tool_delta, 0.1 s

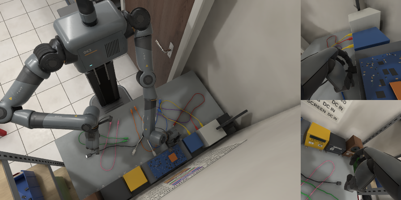R -212 1099 155, -9 100 -2, 1 -2 -100, 16, tips 17 24 108, 26 69 109, 6 44 75, -13 40 67. L 253 1304 216, 22 95 -23, -69 -1 -72, 5, tips 13 -32 107, 25 -61 110, 6 -45 63, -14 -43 56. Base. Camera 1342, 7 93 36, 100 -7 0

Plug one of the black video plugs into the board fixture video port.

R500501504500500500500t500500500i500500500m500500500r500500499 L501500500500500501495t509473484i498528478m500500500r500500500 B500500500
